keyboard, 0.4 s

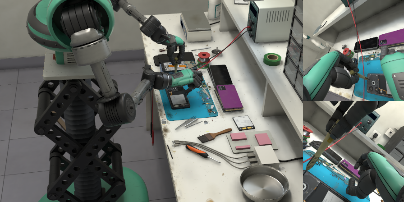R 163 1072 1591, 59 79 19, 75 -62 25, 16, tips 17 25 106, 17 68 107, 6 44 74, -10 41 66, -21 39 60. L 86 997 1670, 4 100 5, -77 7 -63, 6, tips 15 -36 124, 24 -56 125, 6 -58 125, -10 -41 61, -21 -40 55. Base. Camera 1888, -1 58 81, 100 1 0

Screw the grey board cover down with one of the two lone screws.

L> e4 x6 thumb 0 -1 0 index 0 1 0 middle 0 2 -1 ring 0 -1 -1
